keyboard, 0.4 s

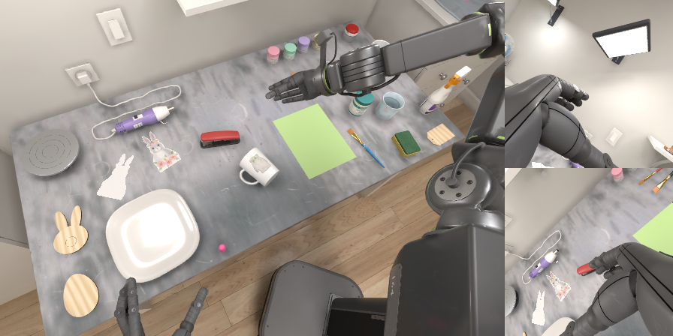R 73 489 421, -89 42 -16, 17 65 74, 81, tips 13 -10 103, 18 89 104, 3 90 105, -11 90 102, -24 88 86. L -94 429 9, 9 8 99, 96 27 -11, 81, tips 13 10 103, 18 -89 104, 3 -89 105, -11 -90 102, -24 -88 86. Camera 913, 5 90 43, 100 -6 0

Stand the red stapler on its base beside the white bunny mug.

R> a85 r23 w13 k80 e29 j27
